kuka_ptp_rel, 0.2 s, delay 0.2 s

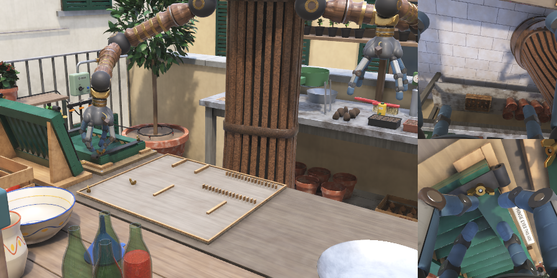R joints 85 66 -109 104 54 -81 112, 537 -536 95, 2 -14 -99, 9 -99 14, 46, tips 0 -31 177, 35 0 179, 0 34 179, -35 0 179. L joints 105 82 -83 130 88 -101 154, 394 549 405, 0 0 -100, 63 -77 0, 195, tips 0 110 179, 110 0 179, 0 -110 179, -110 0 179. Torso joints 553. Base. Camera 2085 584 728, -89 -35 -31, -37 93 1

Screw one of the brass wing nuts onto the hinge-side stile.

R: PTP_REL {A1 0.04, A2 0.01, A3 -0.01, A4 0.06, A5 -0.01, A6 0.00, A7 0.02}
R: GRIP(51.2)
R: SET_thumb({thumb_x 0.0, thumb_y -1.0, thumb_z -0.1})
L: PTP_REL {A1 0.05, A2 0.00, A3 0.02, A4 0.04, A5 0.01, A6 0.00, A7 -0.01}
